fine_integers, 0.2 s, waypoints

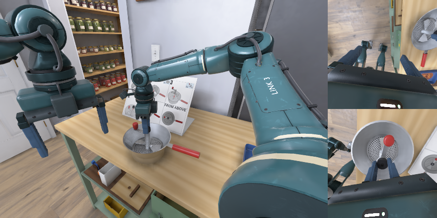R 499 -290 125, 0 0 -100, 74 -68 0, 28. L 412 -59 251, 0 0 -100, 0 -100 0, 110. Base. Camera 100 -57 453, 69 -56 -47, -63 -78 0
49881,-29016,12530,-28726,-12627,26,2811,41204,-5950,25095,31411,7,3,11000,0,0,0

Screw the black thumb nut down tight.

49799,-29077,12240,-30964,-5308,132,1825,41236,-5986,25093,31414,7,-2,11000,1,6,-1
